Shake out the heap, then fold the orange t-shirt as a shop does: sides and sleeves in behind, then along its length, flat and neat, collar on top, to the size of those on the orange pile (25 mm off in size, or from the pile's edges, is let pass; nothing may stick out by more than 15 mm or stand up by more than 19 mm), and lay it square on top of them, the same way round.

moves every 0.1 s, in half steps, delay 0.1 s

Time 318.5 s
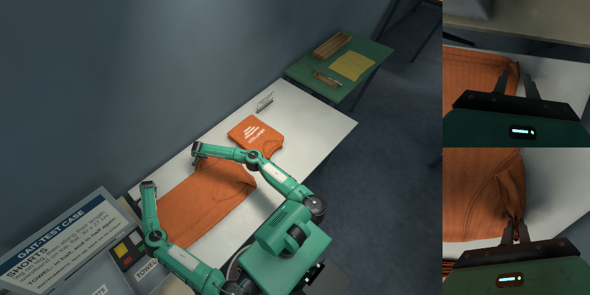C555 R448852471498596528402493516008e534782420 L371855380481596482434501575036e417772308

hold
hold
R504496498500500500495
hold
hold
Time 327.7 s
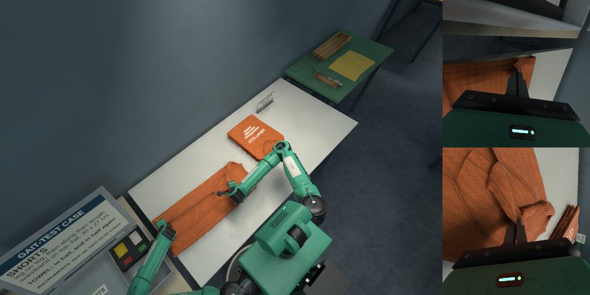C555 R499849413483576562481435574004e577785438 L397852350461582542453443567002e403770243

hold
hold
hold
R503498500500500500518 L501498499500500500520
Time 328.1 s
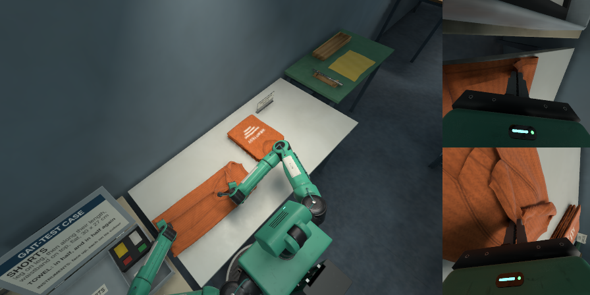C555 R499849413484576562481436574004e576785438 L397852350461582542453443567002e403770243

hold
hold
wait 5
R504496493 L506496497
R506492484 L510492493
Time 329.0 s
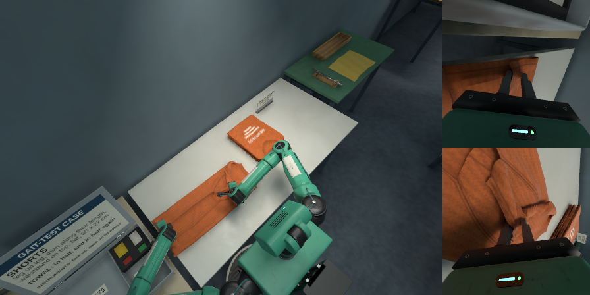C555 R500849413484576562480436574022e576785438 L397852349461582542453443567022e403770243

R508484474e483486501 L515486487
R510476468e473466502 L520478481
R507466471494500500500e482466502 L523470475499500499500
R503456476489502498500 L524460474497498494500
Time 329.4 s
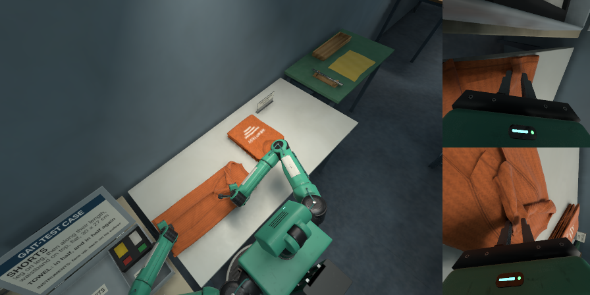C555 R501845407483577562480436574022e573780438 L400849346461582542453443567022e404768239

R501446482481502496500 L527448473493498490500
R498444490477502495500 L527440473488500489500e502466483
R489456509473504494500 L523442475485500486500
R474470531470506494500 L518448478482500484500
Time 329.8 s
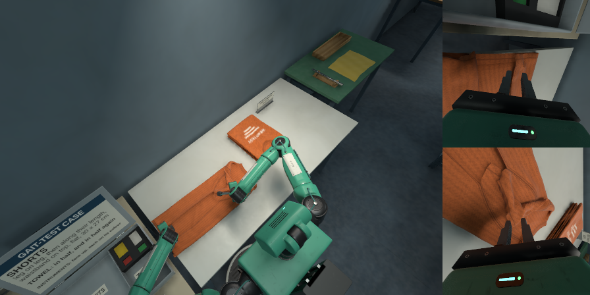C555 R500834404487586550480448583022e576774439 L406837340467587536449451570022e404762234

R461484551469506496500 L513456483481500482500
R453488565469506496525 L509460484481500482500
R456494563472506495500 L508468486481500482500
R462500555476506497500 L508474488482500484500
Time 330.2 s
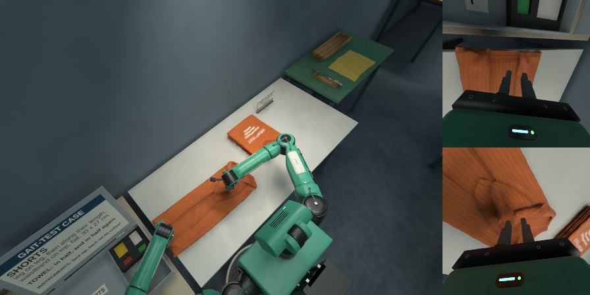C555 R491831416493595529482470594036e579772440 L408829336479595524443468576022e405757234

R468504547479504497500 L507480490484500485500e497484521
R472504542481504496500 L505486491485500486500e497486521
R477506536484504496500 L504490493488500489500e498488520
R481508532489502498500 L504494493490500490500e498492517
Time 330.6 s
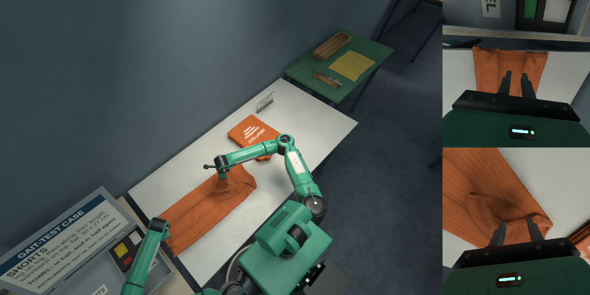C555 R484832426497599513485487598047e576774439 L409825334490599512441484579022e404754237

R488506522493502499500 L501494496491500495500e498496517
R495502512494502500500 L503496497494500497500
R499500504
hold
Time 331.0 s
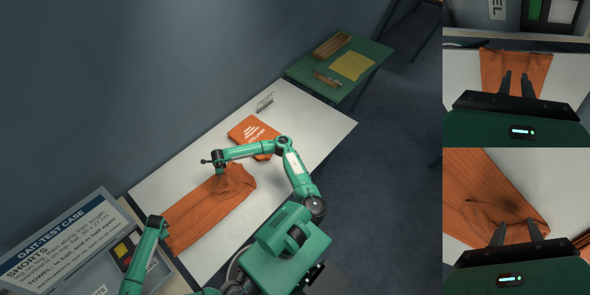C555 R481833430498600507486493599047e575775439 L409825333494600507440491580022e404753239

R501498499500500500500
hold
hold
hold
R501500501
